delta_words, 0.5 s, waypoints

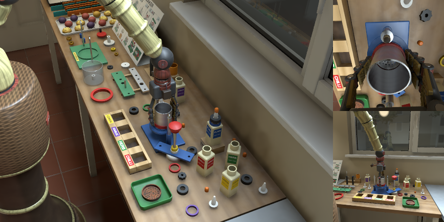R -1 1054 1217, 2 100 -2, 91 0 41, 78. Base. Camera 2001, 1 64 77, 100 -1 0

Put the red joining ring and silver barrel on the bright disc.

R left 1 down 2 away 1 tipnear 1 tipright 1 open 12 B500500500
